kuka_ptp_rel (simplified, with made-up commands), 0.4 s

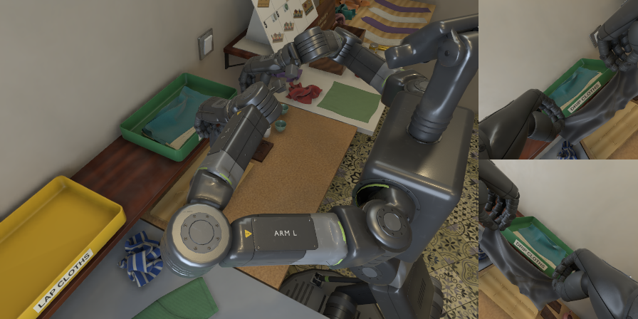R joints 87 38 -60 127 56 -97 67, 436 -91 458, 23 7 -97, 95 17 24, 0, tips 15 44 122, 21 57 125, 3 54 125, -12 50 122, -28 53 109. L joints 110 44 -85 127 63 -80 76, 437 90 458, 24 -7 -97, -95 18 -25, 0, tips 16 -43 123, 21 -56 125, 4 -55 124, -13 -51 122, -28 -53 109. Torso joints 375. Base. Camera 50 644 1047, 35 -60 -72, -87 -49 0

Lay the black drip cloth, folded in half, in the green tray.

R: PTP_REL {A1 2.18, A2 -1.22, A3 1.27, A4 -5.20, A5 2.05, A6 0.25, A7 -3.50}
L: PTP_REL {A1 1.32, A2 -1.71, A3 1.38, A4 -5.81, A5 3.40, A6 0.00, A7 -4.56}
